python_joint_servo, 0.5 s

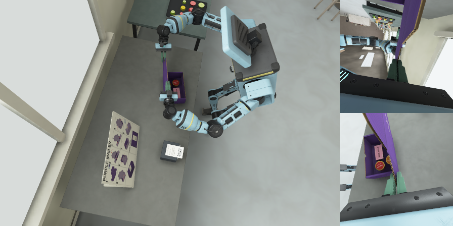R joints 115 37 -83 74 116 -74 -57, 613 -147 182, -1 59 -81, 100 1 -1, 5. L joints 87 32 -43 72 138 -68 103, 610 104 274, -2 -100 -1, 100 -2 6, 2. Torso joints 391. Base. Camera 765 807 1464, -12 -38 -92, -99 8 9
right.servo_j([2.006, 0.641, -1.450, 1.285, 2.025, -1.287, -0.993])
right.gripper.move(0.005)
left.servo_j([1.515, 0.556, -0.758, 1.250, 2.409, -1.195, 1.805])
left.gripper.move(0.002)
torso.move(0.391)
base.move(0.000, 0.000, 0.000)

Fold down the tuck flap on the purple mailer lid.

right.servo_j([2.008, 0.641, -1.450, 1.283, 2.024, -1.287, -0.993])
right.gripper.move(0.008)
left.servo_j([1.394, 0.566, -0.641, 1.387, 2.316, -1.185, 1.237])
left.gripper.move(0.000)
